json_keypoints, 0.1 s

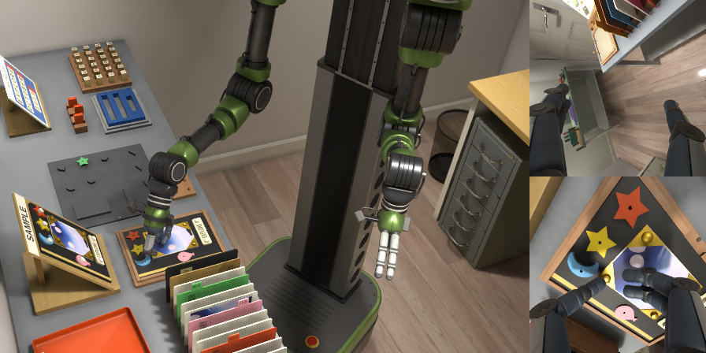R 534 -191 21, 1 0 -100, -95 -31 -1, 21, tips 0 -24 135, 12 14 131, -12 13 130. L 403 374 240, 69 32 -65, -59 -28 -76, 126, tips 0 75 145, 12 -74 147, -12 -74 147. Base. Camera 1414 688 1434, -62 -40 -68, -60 80 8
{"right": {"points": [532.7, -191.3, 140.5, 553.2, -184.8, 20.7, 514.3, -197.5, 20.4], "thumb": [0.0, -24.4, 134.9], "index": [11.5, 13.9, 130.6], "middle": [-11.5, 13.4, 130.3]}, "left": {"points": [319.8, 335.8, 318.1, 359.8, 353.8, 184.7, 445.7, 394.1, 295.7], "thumb": [0.0, 75.2, 145.4], "index": [11.5, -74.1, 146.5], "middle": [-11.5, -74.1, 146.5]}, "base": [0.0, 0.0, 0.000]}

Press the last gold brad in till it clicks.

{"right": {"points": [526.3, -197.2, 152.4, 547.6, -190.2, 32.4, 504.9, -204.0, 32.5], "thumb": [0.0, -25.4, 134.9], "index": [11.5, 14.4, 130.6], "middle": [-11.5, 13.7, 130.5]}, "left": {"points": [322.3, 335.7, 317.6, 361.9, 353.7, 184.0, 448.1, 394.0, 294.9]}, "base": [0.1, 0.1, 0.000]}
